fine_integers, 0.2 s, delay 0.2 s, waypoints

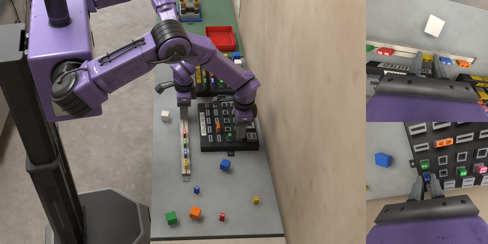R 578 -186 933, 0 0 -100, 18 98 0, 21. L 417 -13 898, 0 0 -100, 18 98 0, 28. Base. Camera 176 -1152 1987, 15 70 -70, 98 -21 -1
57759,-18599,93327,-2781,-31280,25,2067,41666,-1313,89761,-2899,-31275,17,2786,0,0,0

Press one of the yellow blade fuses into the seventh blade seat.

55386,-20814,97728,-417,-31404,30,2067,41580,-1303,89659,-2922,-31402,37,0,1,0,-2
